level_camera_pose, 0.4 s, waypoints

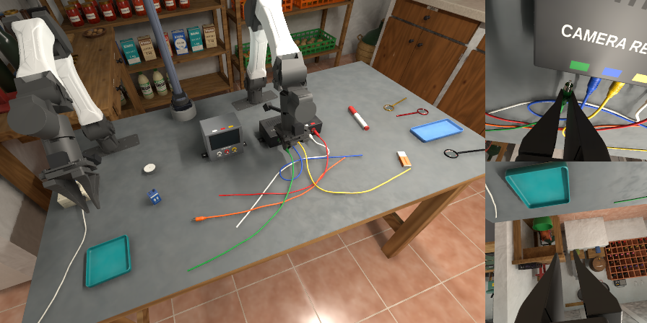R -362 445 294, 32 65 -69, 90 3 44, 19. L 108 560 578, 8 97 -23, 94 0 33, 10. Camera 599, -4 73 68, 100 6 0
R409611324532565431590503544019 L527640394508597477594500533010

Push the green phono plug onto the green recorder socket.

L527640396508597477594500533000
